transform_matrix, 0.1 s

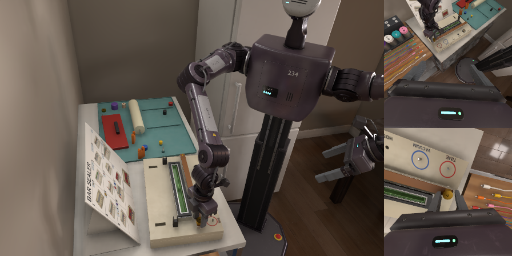R 582 -91 977, 0 0 -100, 48 88 0, 33. L 469 219 1289, -2 -67 -74, -100 3 0, 110. Base. Camera 1215 148 1830, -75 -35 -57, -46 89 6
right matrix: -0.879 0.478 0.001 0.582 0.478 0.879 0.002 -0.091 0.000 0.003 -1.000 0.977; gripper: 0.033
left matrix: -0.023 -1.000 -0.020 0.469 -0.738 0.031 -0.674 0.219 0.674 -0.001 -0.739 1.289; gripper: 0.110
base: 0.000 0.000 0.000

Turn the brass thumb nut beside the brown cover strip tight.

right matrix: -1.000 0.001 -0.001 0.581 0.001 1.000 0.002 -0.091 0.001 0.002 -1.000 0.975
left matrix: -0.022 -1.000 -0.021 0.469 -0.738 0.031 -0.674 0.219 0.675 0.001 -0.738 1.288
